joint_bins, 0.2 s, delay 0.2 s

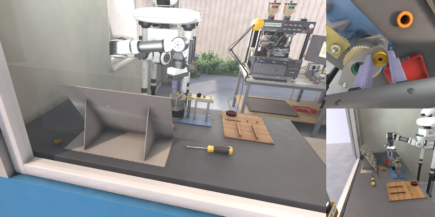R joints 33 102 -76 110 -74 98 -160, 651 179 175, 0 0 -100, 86 -50 0, 26. Torso joints 625. Base. Camera 1575 303 517, -89 -18 -43, -22 97 4

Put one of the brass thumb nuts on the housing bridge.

128 128 127 128 127 128 128 22 128 128 128 128
